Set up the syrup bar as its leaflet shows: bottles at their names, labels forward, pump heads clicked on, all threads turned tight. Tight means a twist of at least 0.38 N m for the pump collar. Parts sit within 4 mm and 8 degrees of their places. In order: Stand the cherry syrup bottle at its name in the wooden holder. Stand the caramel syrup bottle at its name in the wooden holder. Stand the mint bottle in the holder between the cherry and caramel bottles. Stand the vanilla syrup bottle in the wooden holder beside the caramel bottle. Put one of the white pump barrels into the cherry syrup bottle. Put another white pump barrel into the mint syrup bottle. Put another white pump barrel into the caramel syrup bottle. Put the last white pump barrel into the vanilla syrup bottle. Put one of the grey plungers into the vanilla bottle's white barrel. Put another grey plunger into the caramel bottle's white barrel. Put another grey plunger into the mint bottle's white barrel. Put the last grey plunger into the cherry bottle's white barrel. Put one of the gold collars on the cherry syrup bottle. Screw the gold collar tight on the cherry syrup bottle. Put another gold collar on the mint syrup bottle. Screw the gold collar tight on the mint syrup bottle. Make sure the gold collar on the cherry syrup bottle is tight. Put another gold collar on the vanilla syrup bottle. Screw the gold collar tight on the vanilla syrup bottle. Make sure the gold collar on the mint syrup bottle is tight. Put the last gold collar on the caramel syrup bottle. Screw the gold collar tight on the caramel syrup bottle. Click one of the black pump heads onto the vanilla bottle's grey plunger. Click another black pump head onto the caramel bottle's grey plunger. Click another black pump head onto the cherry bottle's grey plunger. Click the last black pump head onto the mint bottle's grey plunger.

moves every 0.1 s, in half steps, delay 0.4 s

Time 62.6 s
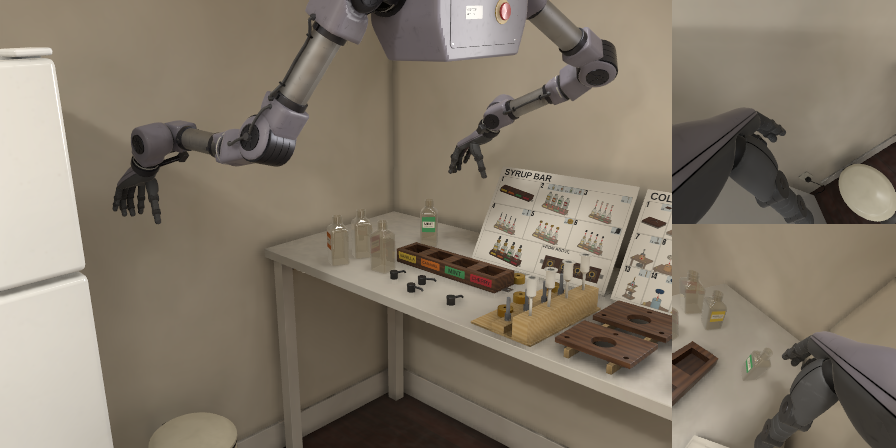C517 R595612743500600500434500575096t515488623i526605624m505606625r484606622l460602603e659529668 L380608635500600500566500425096t515512623i526395624m505394625r484394622l460398603e464555575

hold
L512490497
L531476490
L554464480
L571452474
L580444473
L585440473
L583442474
L585442473
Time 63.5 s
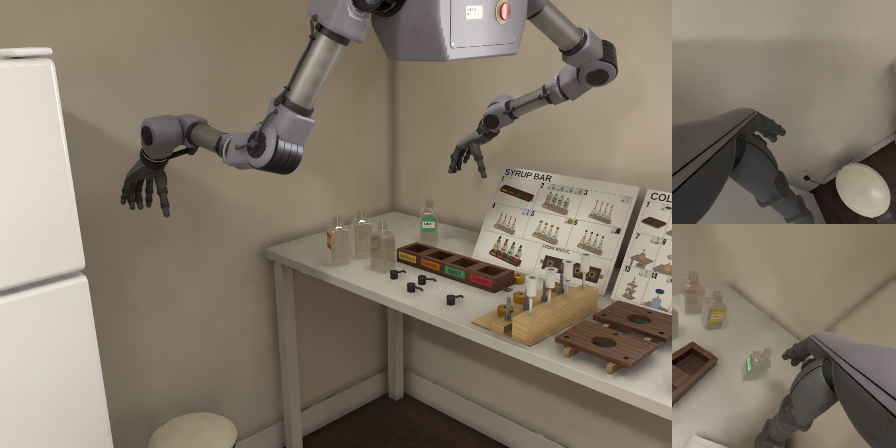C517 R595612743500600500434500575096t515488623i526605624m505606625r484606622l460602603e659529668 L390600632499600500567500425096t515512623i526395624m505394625r484394622l460398603e470559565

L585442473
L582442472
L572448476
L557462481
L535476488
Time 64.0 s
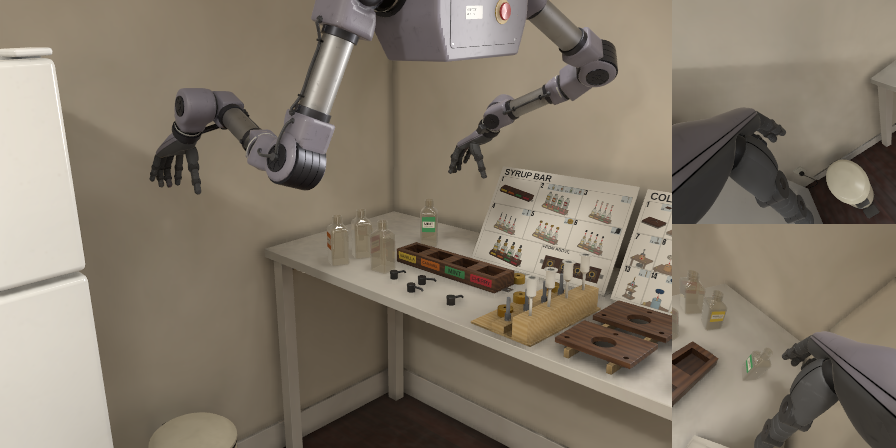C517 R595612743500600500434500575096t515488623i526605624m505606625r484606622l460602603e659529668 L410586626499600500567501425096t515512623i526395624m505394625r484394622l460398603e479562553

L514490496
hold
hold
L500500500
B501504500
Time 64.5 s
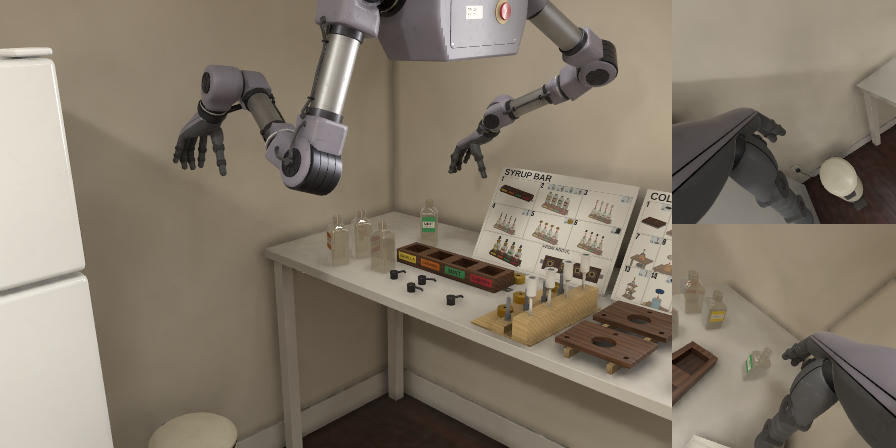C517 R595612743500600500434500575096t515488623i526605624m505606625r484606622l460602603e659529668 L424576620499600500567500425096t515512623i526395624m505394625r484394622l460398603e487563546

B505516500
B511531500
B515544500
B517551500
B518553500
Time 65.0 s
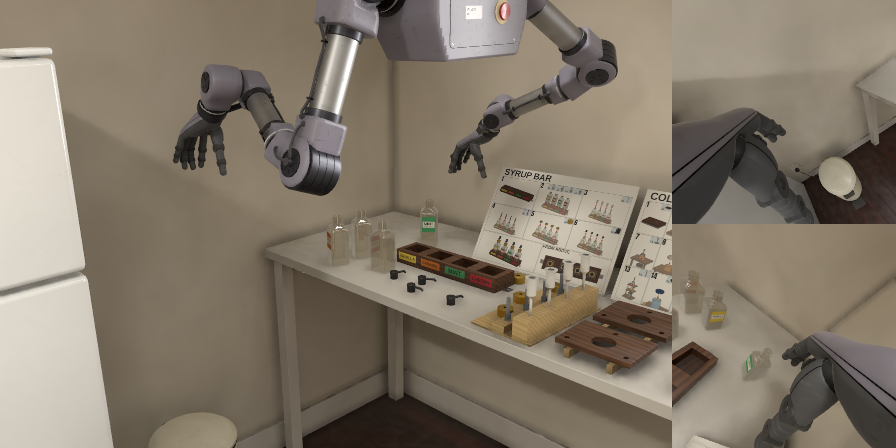C517 R594611743500600500434500575096t515488623i526605624m505606625r484606622l460602603e658529668 L424576620500600500567500425096t515512623i526395624m505394625r484394622l460398603e486563546

B516548500
B513539500
B508524500
hold
hold
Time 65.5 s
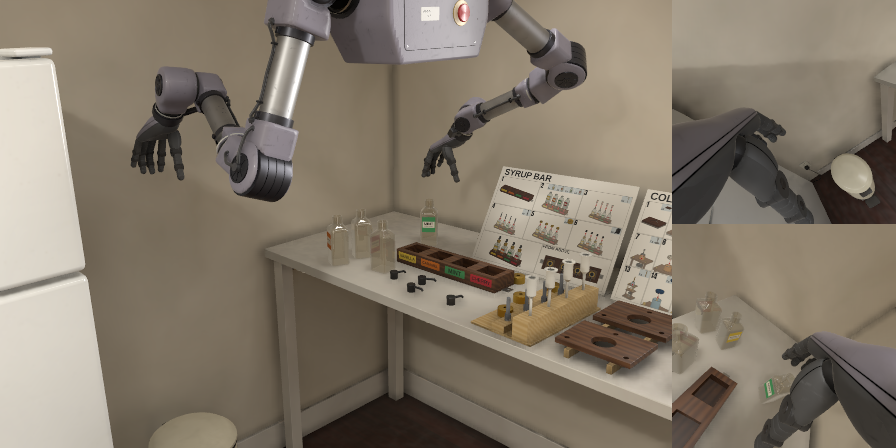C517 R571612733500600500434500575096t515488623i526605624m505606625r484606622l460602603e637529659 L400576610500600500567500425096t515512623i526395624m505394625r484394622l460398603e465563537

hold
hold
hold
hold
E504499
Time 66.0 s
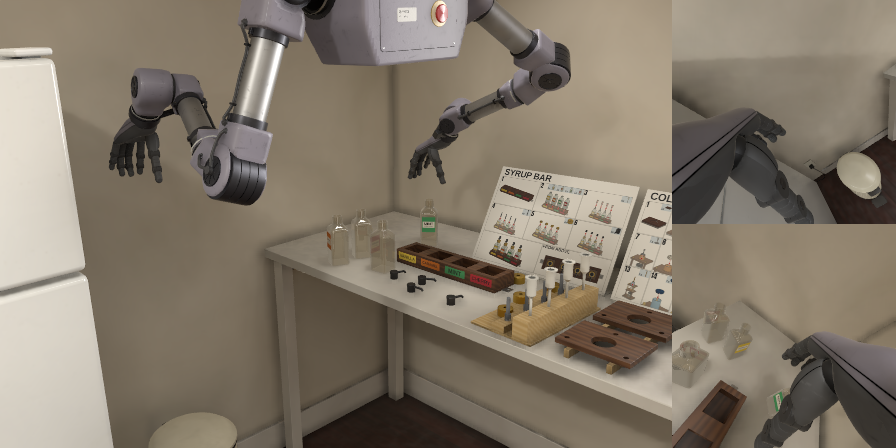C517 R563611729500600500434500575096t515488623i526605624m505606625r484606622l460602603e626529655 L392576607500600500567500425096t515512623i526395624m505394625r484394622l460398603e454563532

E524494
E555485
E585477
E602472
E597474
E571481
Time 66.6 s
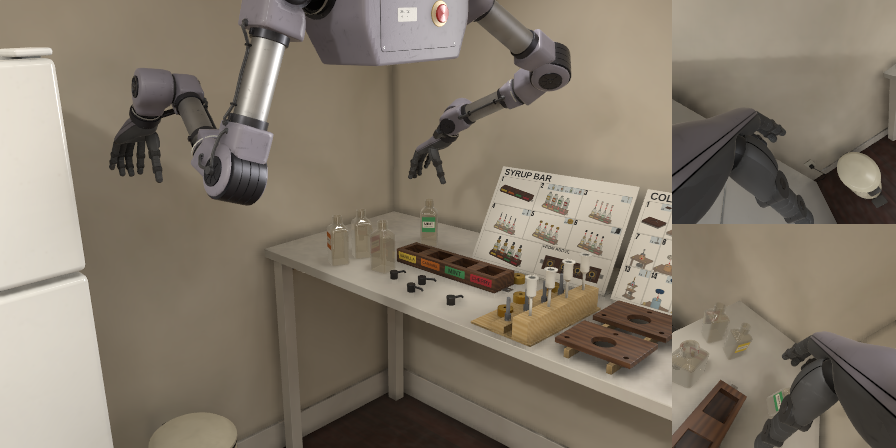C517 R562612729500600500434500575096t515488623i526605624m505606625r484606622l460602603e626529655 L392576607500600500567500425096t515512623i526395624m505394625r484394622l460398603e454563532

hold
hold
hold
hold
hold
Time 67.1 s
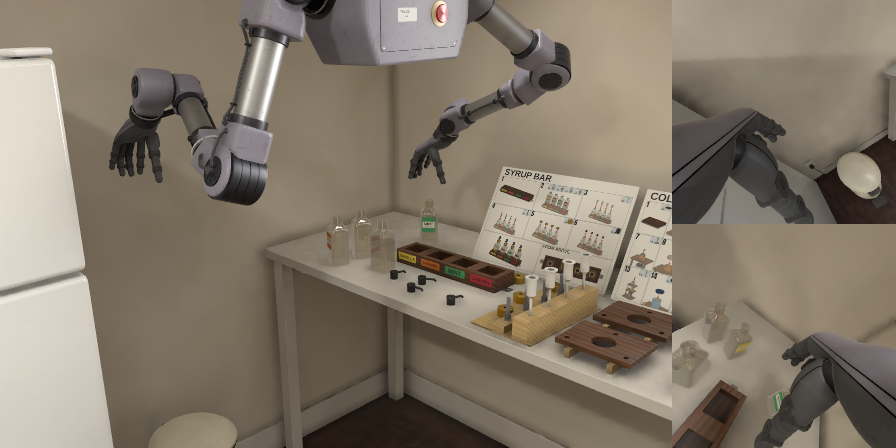C517 R562612729500600500434500575096t515488623i526605624m505606625r484606622l460602603e626529655 L392576607500600500567500425096t515512623i526395624m505394625r484394622l460398603e454563532

hold
R496502498
R482510486t500503501i500497501m500496500r500496500l501497501
R461518473500498500500t500505501i500495501m500495500r500495500l501497502
R439528459500494500500m500495500r500495500
R425536452500494500500t500504501i500496500m500495500r500496500
R421538448500494500500t500505501i500498500m500499500l501497501
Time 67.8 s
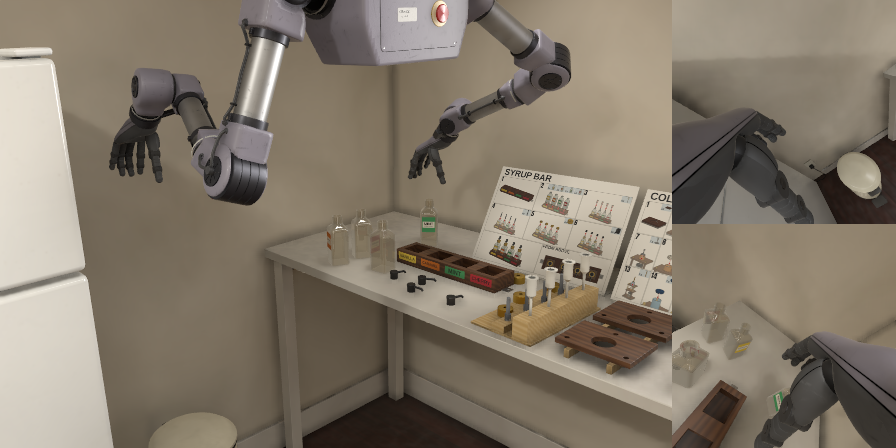C517 R562612729500600500434500575096t515488623i526605624m505606625r484606622l460602603e625531653 L392576607500600500567500425096t515512623i526395624m505394625r484394622l460398603e454563532

R419538446500492500500t500513502i500494501m500497500
R421536448500492500500t500501500i500499500m500499500l500501500
R423538448500494500500t500505501i500496501m500497500l500500501
R431536454500494500500t500494498i500502499m500500501l501498501
R443532461t500496499m500501500l500498501
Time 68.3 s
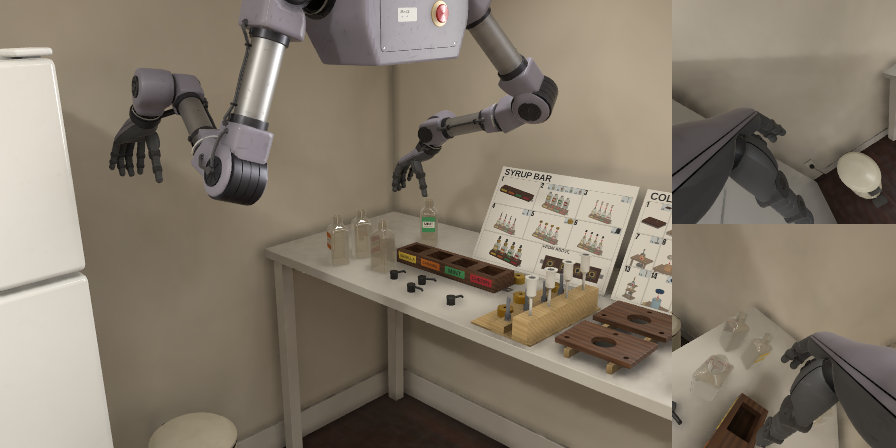C517 R547619719500600500431500572089t515495625i525599626m505599625r485599622l461598605e612549640 L392576607500600500567500425096t515512623i526395624m505394625r484394622l460398603e454563532

R467532479500498500500m500501500
R486532488500498500500
R498520498
hold
hold
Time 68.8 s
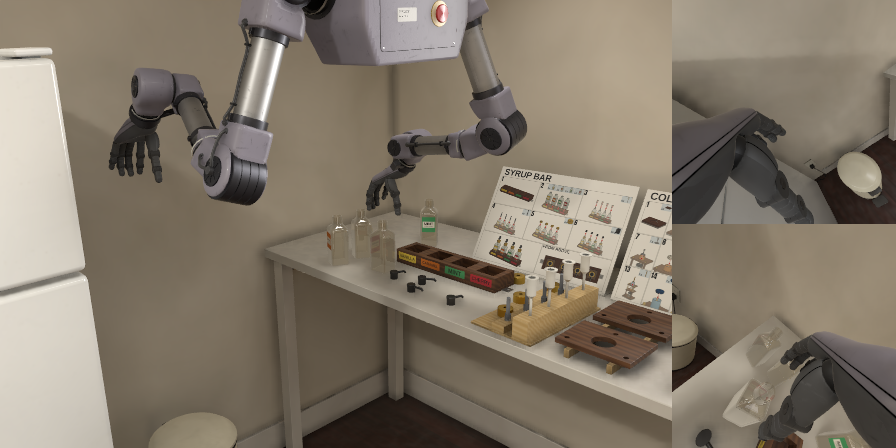C517 R527629706500600500427500568086t515496625i525597625m505598626r485599622l462594607e588563624 L392576607500600500567500425096t515512623i526395624m505394625r484394622l460398603e454563532

hold
hold
R500520500500498500500t500501500i500497500m500499500r500498500l500499501
R500542502t500505500i499494500m500496500r500495500l501496502
R500558502500498500500i499494500m500495500l501497501
R500560500t500504500i499494500m500495500r500495500
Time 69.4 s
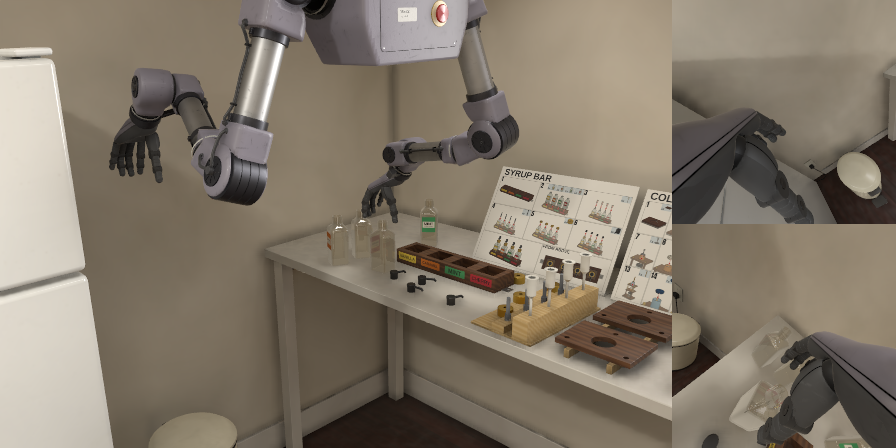C517 R526633705500600500426500567088t515495624i525598625m505599626r485599622l462596606e587564624 L392576607500600500567500425096t515512623i526395624m505394625r484394622l460398603e454563532

R500554500t500504500i499494500m500495500r500495500l500498501
R500542500t500504500i499494500m500495500r500495500l501496502
R500524500t500504500i499494500m500495500r500495500l502492502
Rt500504500i499494500m500495500r500495500l501496501
Rt500504500i499494500m500495500r500495500l501497500
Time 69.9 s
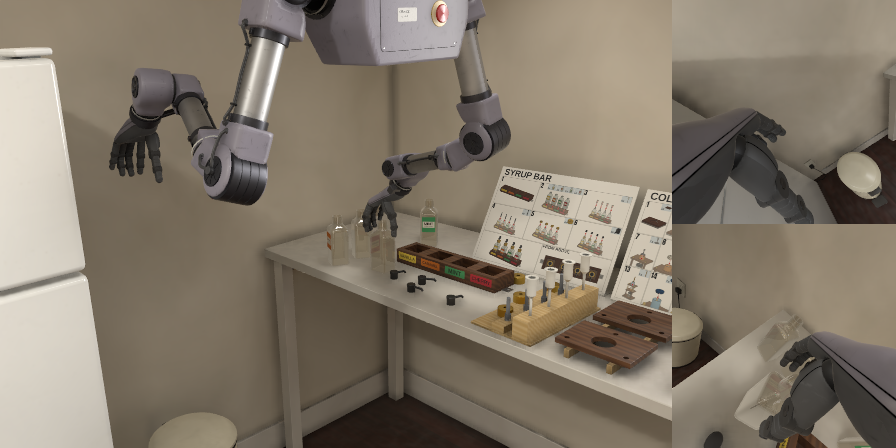C517 R526645705500600500425500566076t515501625i524590625m505593625r485593622l462593608e583565626 L392576607500600500567500425096t515512623i526395624m505394625r484394622l460398603e454563532

R500500500t500504500i499495500m500495500r500495500l501496500
Rt500504500i500495500m500495500r500495500
Rt500504500i500501500m500495500r500495500l501496500
Rt500504500m500495500r500495500l501496500
Rt500504500m500495500r500495500l501496500
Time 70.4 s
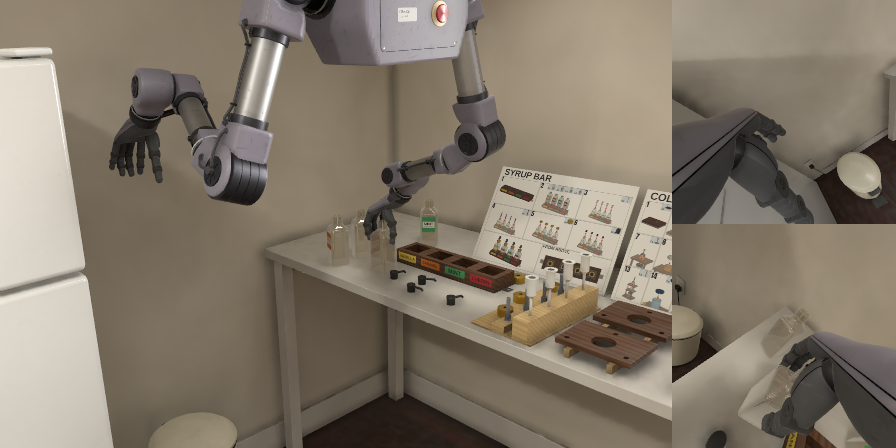C517 R526649705500600500425500566061t515507625i524581625m505585626r486585622l464585609e580566627 L392576607500600500567500425096t515512623i526395624m505394625r484394622l460398603e454563532

Rt499500500m500499500r500495500l501496500
Rt500510499i500494500m500497499r500499500l501496500
Rt501522497i499489499m500495499r500498500
Rt502530494i499485498m500492498r500496499
hold
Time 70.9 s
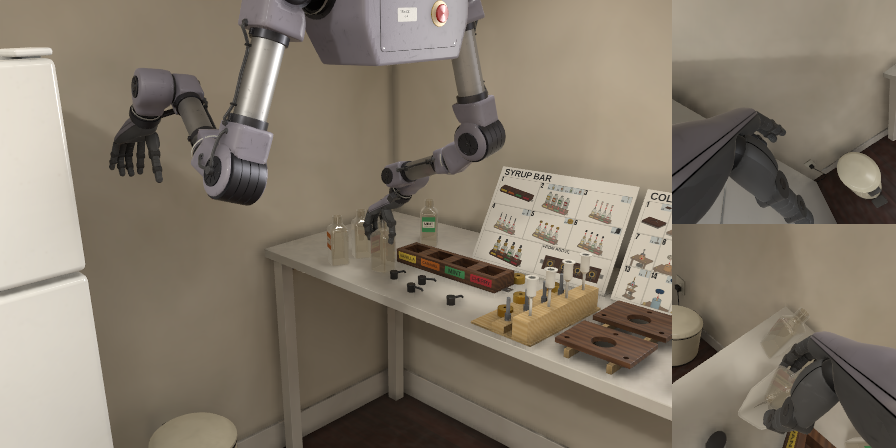C517 R526649705500600500425500566054t515511625i524581625m505579626r486578622l465578610e580566627 L392576607500600500567500425096t515512623i526395624m505394625r484394622l460398603e454563532

Rt502530493i499483497m500489497l500498500
R500500500t502529494l501497500
Rm500489498
R500496500500498500500l500499500
R504476498500494500500
R514454496500488500500
R546444483500474500500
R575450466500462500500
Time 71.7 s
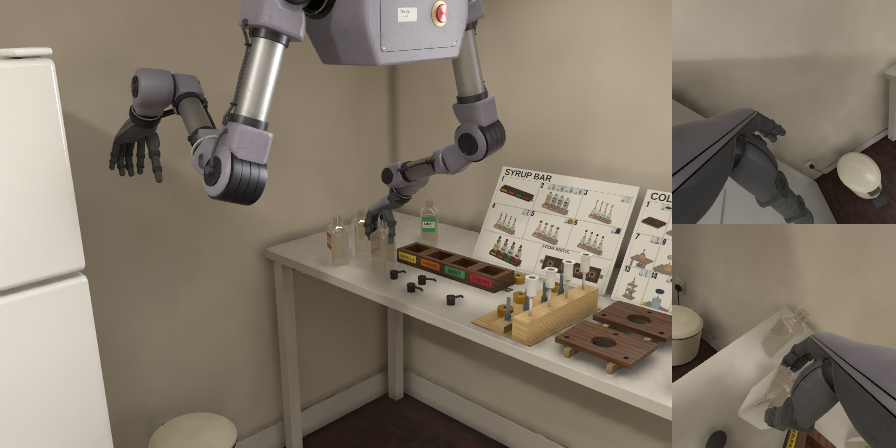C517 R526650705500600500425500566050t515514624i523578625m505579625r486578622l467572610e580566627 L392576607500600500567500425096t515512623i526395624m505394625r484394622l460398603e454563532

R597458456500450500500
R599466454498446502500
R599474456498442502500
R599482454498440500500
R603488451498438500500
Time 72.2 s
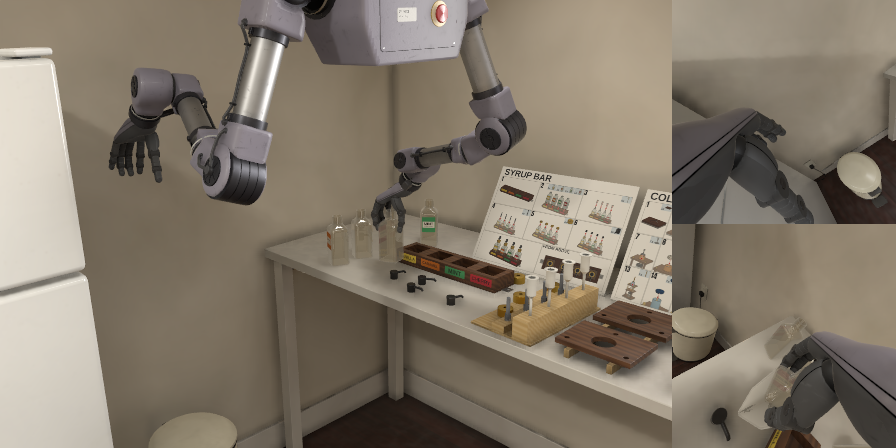C517 R534640701501600501415500552050t515513624i523578625m505579626r486578622l467572610e595560627 L392576607500600500566500425096t515512623i526395624m505394625r484394622l460398603e454562532

R603492453498440500500
R607494453498438500500
R605494453498440500500
R603494453498444500500
R603496453498446500500
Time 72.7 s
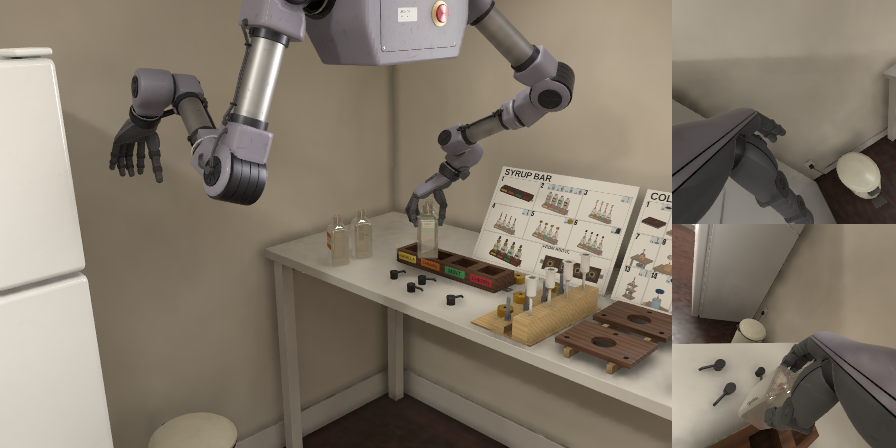C517 R563634687500600501400500496050t515513624i523578625m505579626r486578622l467572610e628532643 L392576607500600500566500425096t515512623i526395624m505394625r484394622l460398603e454562532

R595498458498452500500
R585500462500460500500
R557510475500474498500
R532520487498484498500
R510518496
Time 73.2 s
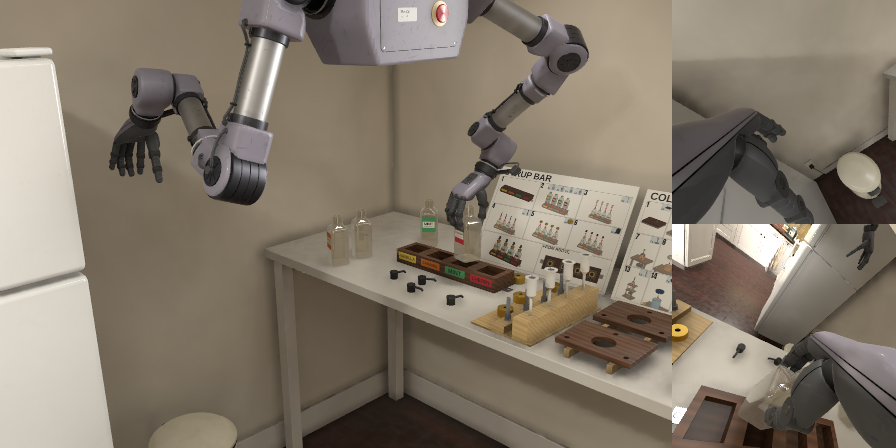C517 R587632676500600501412500452050t515513624i523578625m505579626r486578622l467572610e634518652 L392576607500600500567500425096t515512623i526395624m505394625r484394622l460398603e454562532

hold
hold
hold
hold
hold
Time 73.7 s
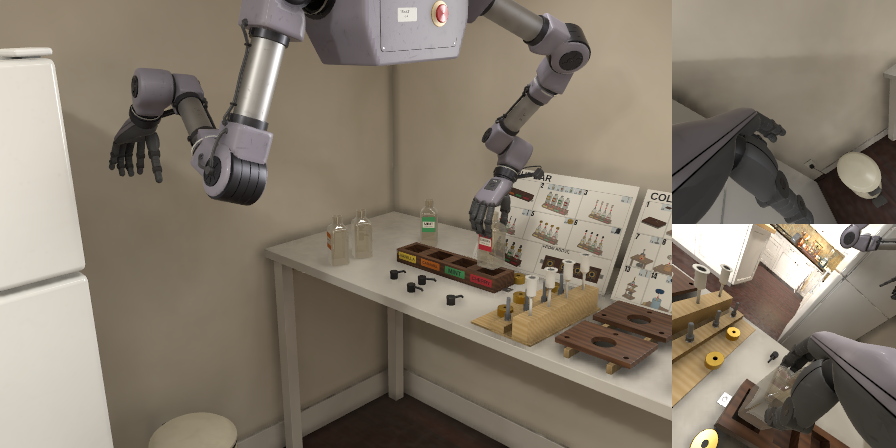C517 R600636670500600500425500434050t515513624i523578625m505579626r486578622l467572610e634519650 L391576607500600500567500425096t515512623i526395624m505394625r484394622l460398603e454563532

hold
R502498502
hold
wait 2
R500512502500498500500
R500522502
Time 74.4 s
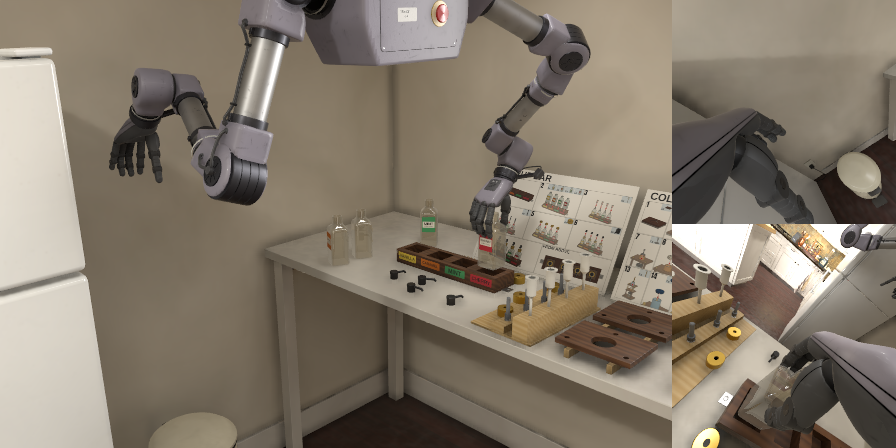C517 R600635670500600500425500434050t515513624i523578625m505579626r486578622l467572610e634519650 L392576607500600500567500425096t515512623i526395624m505394625r484394622l460398603e454563532

R498528498
R500526500
R500528502
R500532502
R500532500
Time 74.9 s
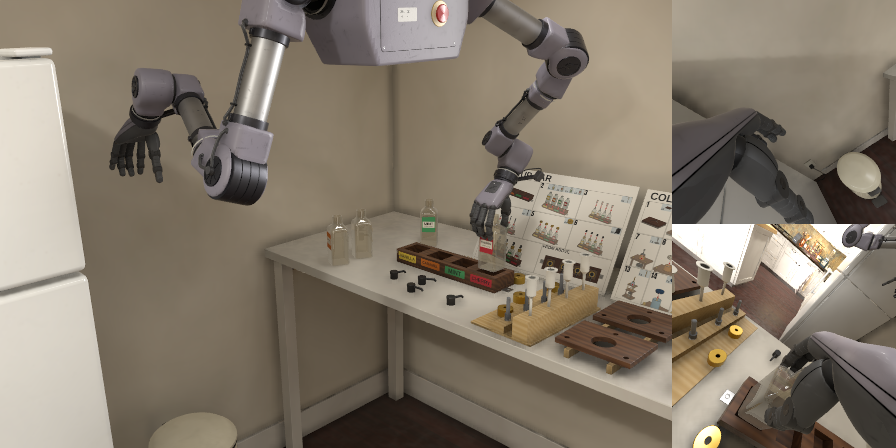C517 R600639670500600499426500433050t515513624i523578625m505579626r486578622l467572610e632524647 L392576607500600500567500425096t515512623i526395624m505394625r484394622l460398603e454563532

R500528500
R500514500
hold
hold
hold
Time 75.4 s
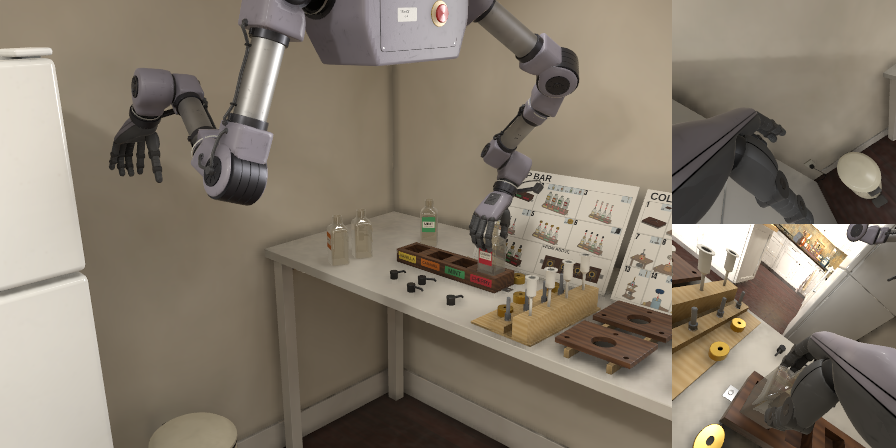C517 R600646670500600499426499433050t515513624i523578625m505579626r486578622l467572610e627533644 L392576607500600500567500425096t515512623i526395624m505394625r484394622l460398603e454563532

Rt501515498i499492499m500495499r500498500
R500500502t500501500i500499500m500499500r500499500
Rt500499500i500501500m500501500r500501500l500501500
Rr500501500
Rt499500500i500501500m500501500r500502500l500502500
R500500500t500499500i500501500m500501500l500502500
Rt500495500i500505500m500505500r500505500l499505500
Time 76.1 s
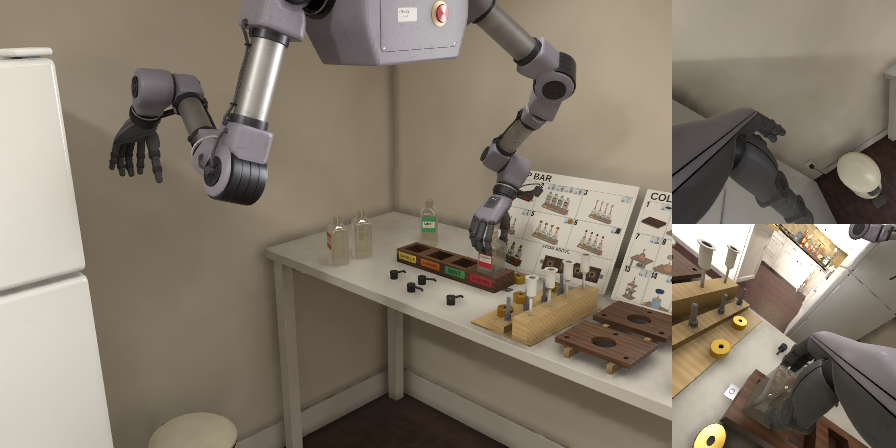C517 R600647670500600500426500433052t516512624i523579625m505579626r486578622l467572610e626534644 L392576607500600500567500425096t515512623i526395624m505394625r484394622l460398603e454563532

Rt500493500i501509500m500509500r499508500l498511500
Rt500492500i501510500m500510500r499510500l497513500
Rt500493500i501509500m500508500r499509500l498511499
Ri500504500
Rl499504498
R502488500t500497500i500502500m500503500r500503500l499504498
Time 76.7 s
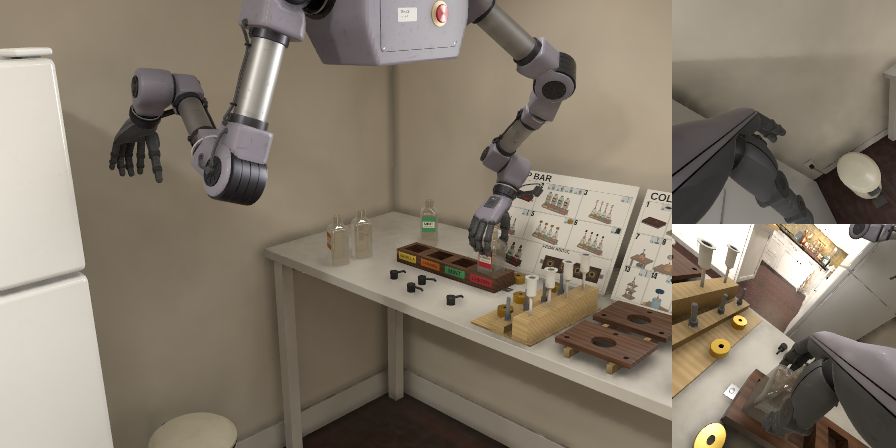C517 R600648671500600500426500433069t515505625i524589625m505589626r486588622l464585610e626534644 L392576607500600500567500425096t515512623i526395624m505394625r484394622l460398603e454563532

R502468500t500495500i500505500m500505500r500506500l499506497
R502446502
R500428502r500503500
R484426508500506500500
R456440519500520500500
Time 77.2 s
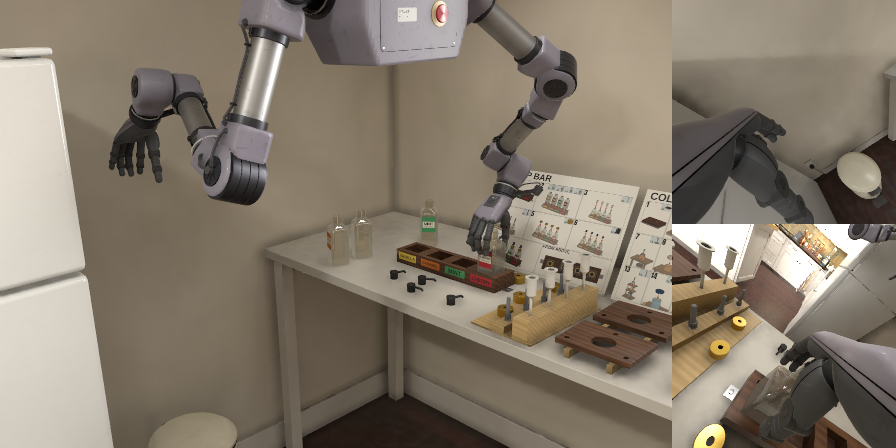C517 R600646670500600500426500433081t515499624i525595626m505595626r485594622l463590609e627533644 L391576607500600500567500425096t515512623i526395624m505394625r484394622l460398603e454563532

R429462532500534502500
R415484540500542502500
R403496548500546502500
R401502548500548502500
R401502548500552502500
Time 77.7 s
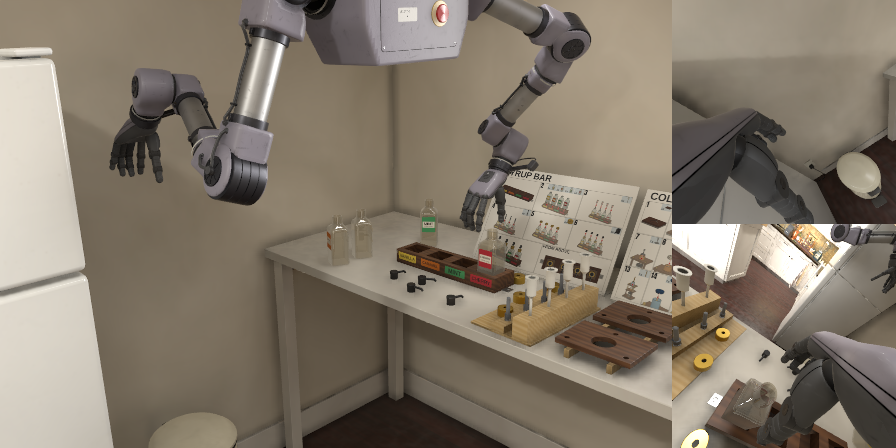C517 R595629673501600500420501440088t515495624i525598625m505598626r485599622l462593608e635513656 L392576607500600500567500425096t515512623i526395624m505394625r484394622l460398603e454562532

R401502548502554502500
R403502548502554500500
R401502546502554500500
R401502548502556500500
R401502548502558500500
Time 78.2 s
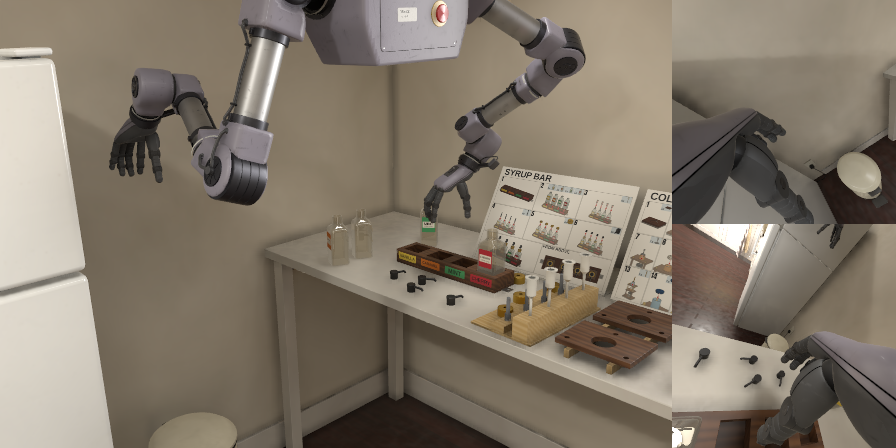C517 R570628686500600499402500480088t515495624i525598625m505598626r485599622l462593608e632521652 L392576607500600500567500425096t515512623i526395624m505394625r484394622l460398603e454563532

R403502548502558500500
R403502546502558500500
R403502548502556498500
R403504548502554498500
R401502548502554498500
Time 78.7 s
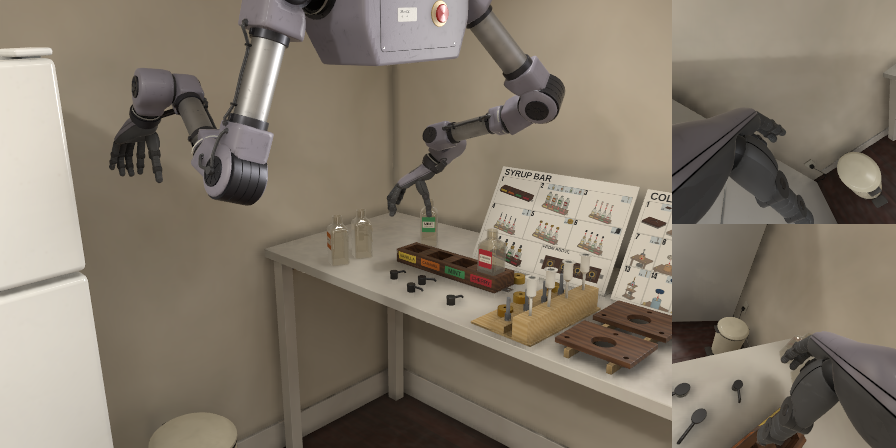C517 R544629698499600499405500531088t515495624i525598625m505598626r485599622l462593608e617546637 L392576607500600500567500425096t515512623i526395624m505394625r484394622l460398603e454563532

R401502546502552498500
R401502546502550498500
R403504546502548498500
R405504544502544498500
R413504540502536498500
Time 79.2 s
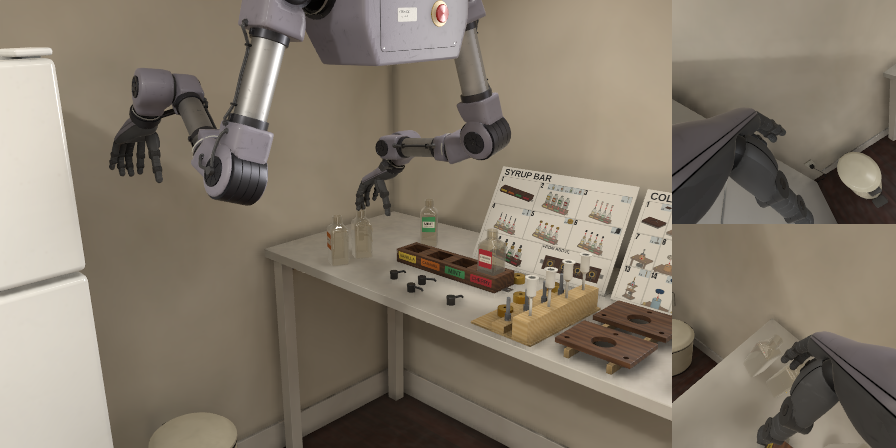C517 R519629711499600499432500573088t515495624i525598625m505598626r485599622l462593608e583565628 L392576607500600500567500425096t515512623i526395624m505394625r484394622l460398603e454563532

R435510530500526498500
R466522513500516498500
R486524504
R496514500
hold
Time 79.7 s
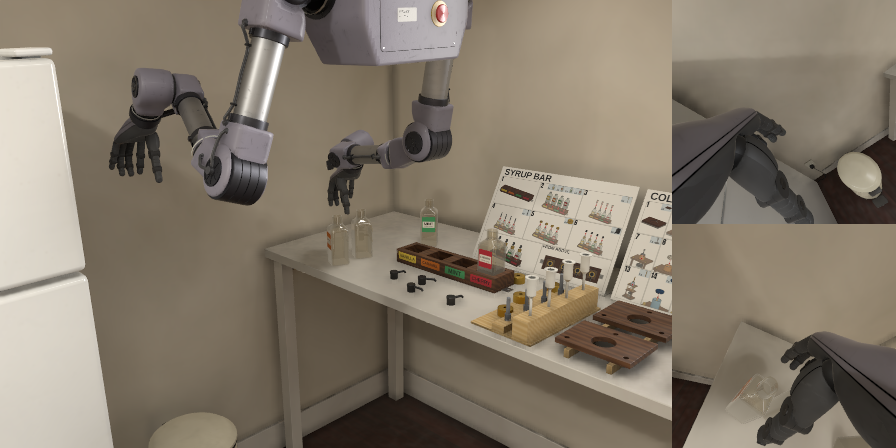C517 R494630724499600500466500594088t515495624i525598625m505598626r485599622l462593608e547567635 L391576607500600500567500425096t515512623i526395624m505394625r484394622l460398603e454563532

hold
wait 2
R502522498500502500500t500501500i500498500m500499500r500499500l501497501
R502544498500504500500t500505500i500495500m500496500r500495500l501494502
R502558498l501494501
R500558500t500504500i500496500m500496500r500495500l501496500
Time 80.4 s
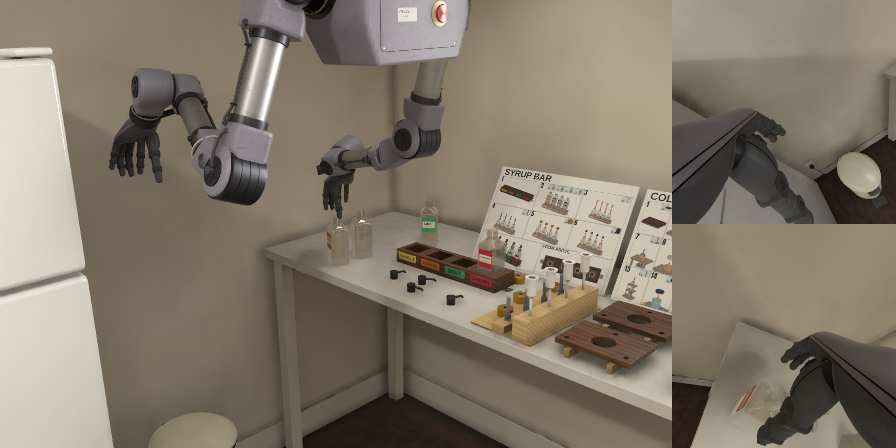C517 R492633724500600500469500595088t515495624i525598625m505598626r485599622l462593608e545566636 L392576607500600500567500425096t515512623i526395624m505394625r484394622l460398603e454563532

R500552500t500504500i500495500m500496500r500495500l500499499
R500544500t500504500m500496500r500495500l500501499
R500526500t500504500i500495500m500495500r500495500l499503498
Rt500504500i500495500m500495500r500495500l499503498
Rt500504500i500495500m500495500r500495500l499504498
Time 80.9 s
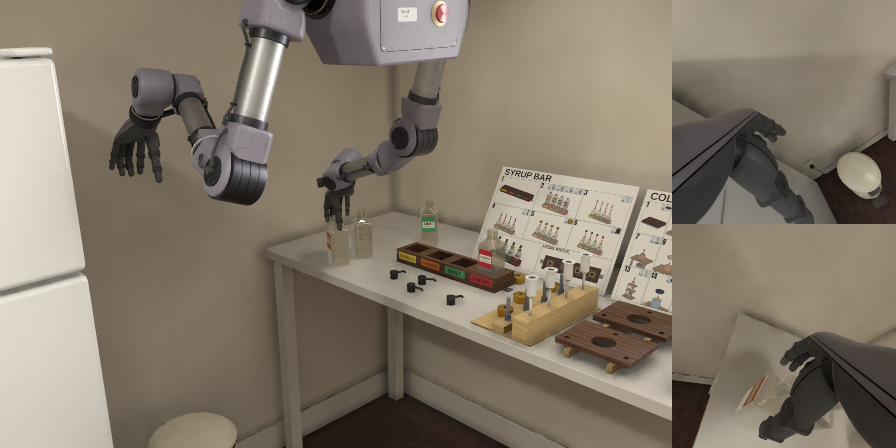C517 R492644724500600500470500595078t515500625i525593625m505594626r485594622l465582611e543565639 L392576607500600500567500425096t515512623i526395624m505394625r484394622l460398603e454563532

Rt500504500i500495500m500495500r500495500l498508498
Rt500504500i500495500m500495500r500495500
Rt500504500i500495500m500495500r500495500
Rt500504500i500495500m500495500r500495500
Rt500504500i500499500m500494500r500495500
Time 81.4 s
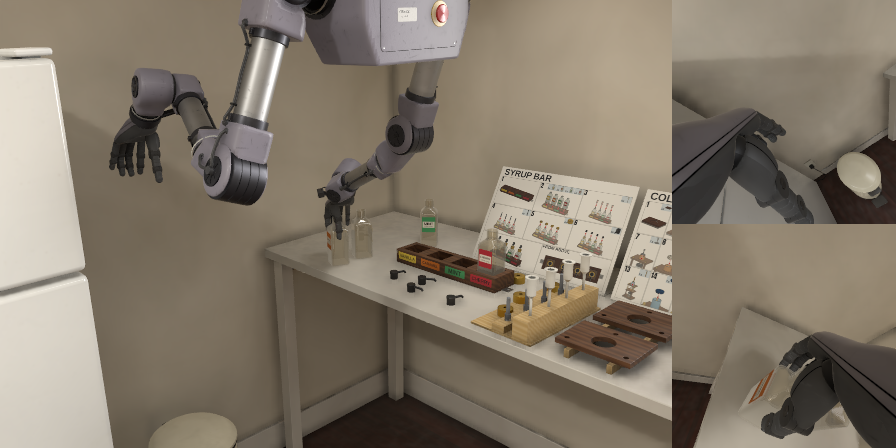C517 R492650724500600500470500595065t515506625i524585625m505587626r486586622l465580611e541564642 L392576607500600500567500425096t515512623i526395624m505394625r484394622l460398603e454563532

Rt499500500i500501500m500494500r500495500
Rt500505500i500497500m500499500r500498500
Rt501517498i499491499m500497499r500498500
Rt502529495i499486498m500494498r500497499l499500500
Rt502530494i499485497m500492497r500496499
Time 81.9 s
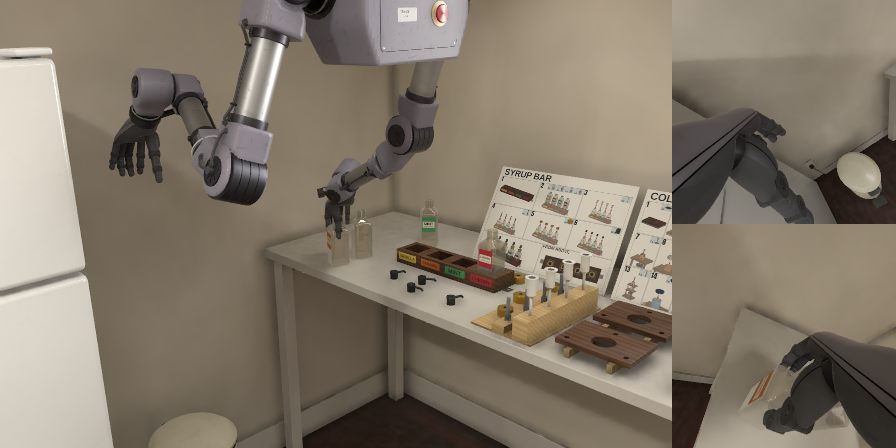C517 R492650724500600500470500595054t515511625i523580626m505579626r486578622l464587610e541564642 L392576607500600500567500425096t515512623i526395624m505394625r484394622l460398603e454563532

Rt502530494i499483497m500490498
Rm500490498
hold
R500496500
R500478500
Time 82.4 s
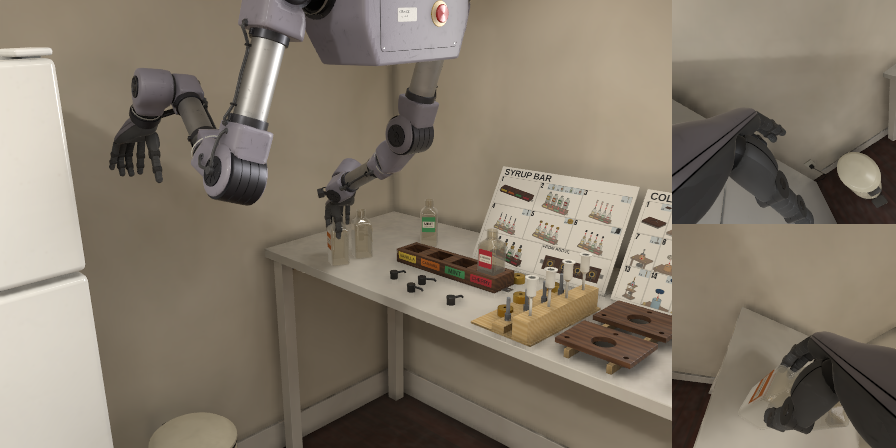C517 R492650724500600500470500595050t516513624i523578625m505578626r487577622l464587610e541564642 L392576607500600500567500425096t515512623i526395624m505394625r484394622l460398603e454563532

R502452500500498500500
R508424500500494500500
R514402498500492500500
R520396496500490500500
R528398493500488500500
R548422489500486498500
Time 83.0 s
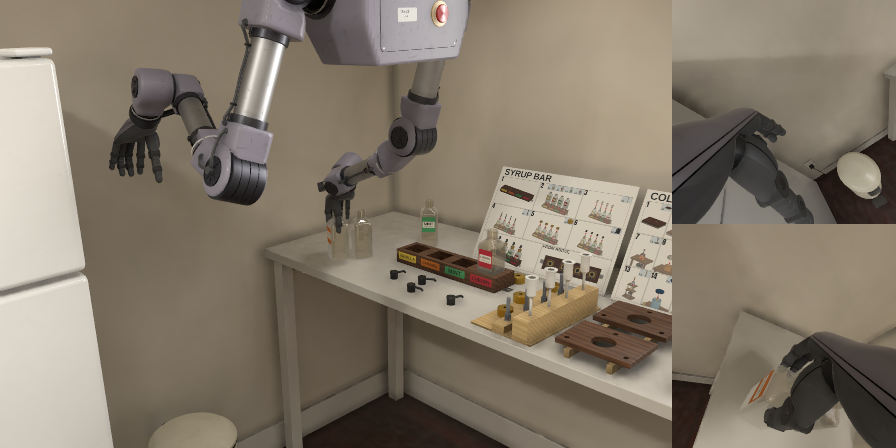C517 R493643724500600500469500595050t516513625i523578625m505578626r487577622l464587610e543565639 L392576607500600500567500425096t515512623i526395624m505394625r484394622l460398603e454563532

R570450482500486498500
R591480478500486500500
R599506476498486500500
R601520475498486500500
R601524475500486500500
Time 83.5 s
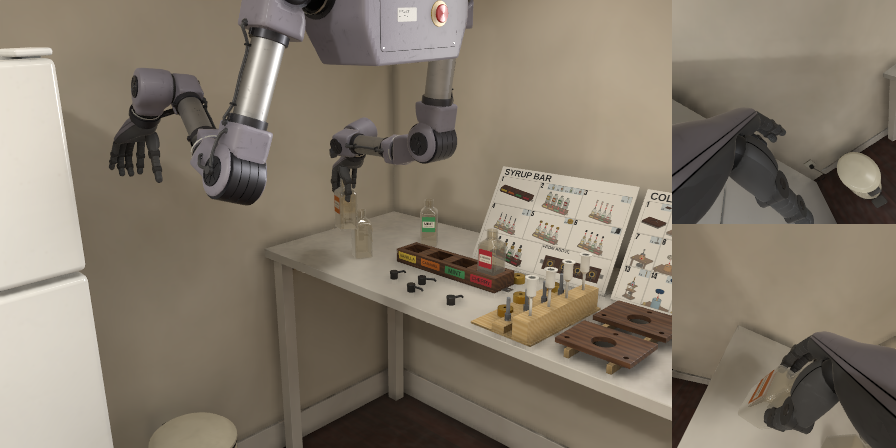C517 R504619721500600501458499591050t516513625i523578625m505578626r487577622l464587610e558568630 L391576607500600500566500425096t515512623i526395624m505394625r484394622l460398603e454562532

R603524473500486500500
R603524473500486500500
R603524473500486500500
R599524476500486500500
R599524476500488500500
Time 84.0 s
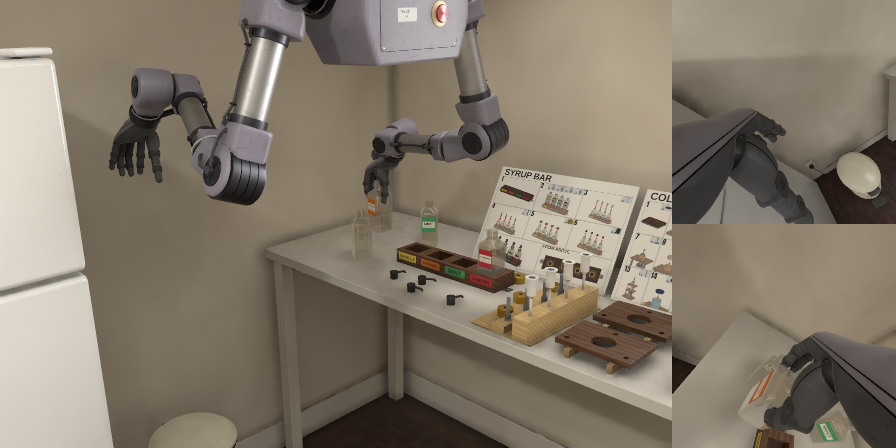C517 R527622715500600500448500586050t515513625i523578625m505578626r487577622l464587610e582565628 L392576607500600500566500425096t515512623i526395624m505394625r484394622l460398603e454562532

R597524476500488500500
R591522476500490500500
R576520480500492500500
R550524487
R524528495498498498500
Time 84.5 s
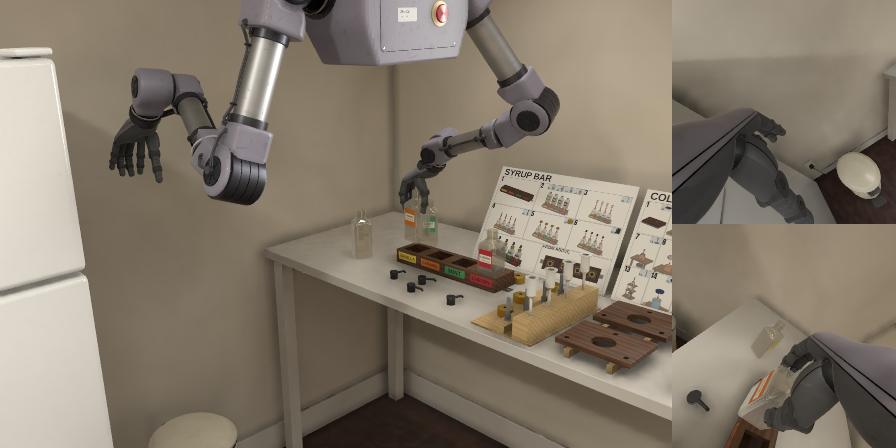C517 R554629708500600501438499578050t516513625i523578625m505578626r487577622l464587610e611551628 L392576607500600500566500425096t515512623i526395624m505394625r484394622l460398603e454562532

R504518500
R500506500
hold
hold
R500510500500498500500
